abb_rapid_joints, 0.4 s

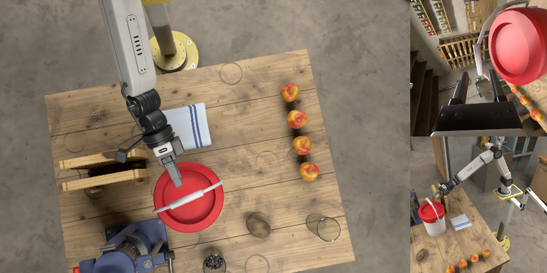R joints 2 25 100 -46 -18 129, 739 18 337, 91 19 -36, -35 -7 -93, 38. Camera 729 85 1043, -10 2 -99, 18 98 0
MoveAbsJ [2.3,24.6,99.9,-45.8,-18.4,129.3], vmax, fine, tool0;
g_MoveTo 37.7;

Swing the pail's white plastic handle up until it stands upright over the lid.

MoveAbsJ [3.4,18.3,106.8,-47.4,-19.3,130.3], vmax, fine, tool0;
